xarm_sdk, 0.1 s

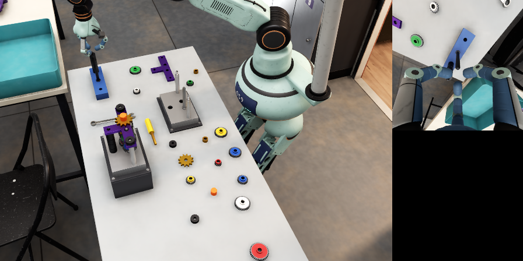R 538 -373 182, 0 0 -100, 98 -19 0, 23, tips 0 -19 133, 17 10 133, -17 10 133. Base. Camera 812 931 1147, -33 -58 -75, -87 49 1
arm.set_servo_cartesian([538.0, -372.8, 182.2, -179.8, 0.1, 78.9])
arm.set_gripper_position(137)
arm.move_thumb(0.0, -19.5, 132.5)
arm.move_index(17.0, 9.7, 132.8)
arm.move_middle(-16.6, 9.8, 132.8)
base.move(0.0, 0.0, 0.0)

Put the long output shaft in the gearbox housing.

arm.set_servo_cartesian([538.2, -372.9, 156.7, -179.9, 0.1, 79.0])
arm.set_gripper_position(138)
arm.move_index(17.1, 9.6, 133.0)
arm.move_middle(-17.3, 9.7, 133.0)
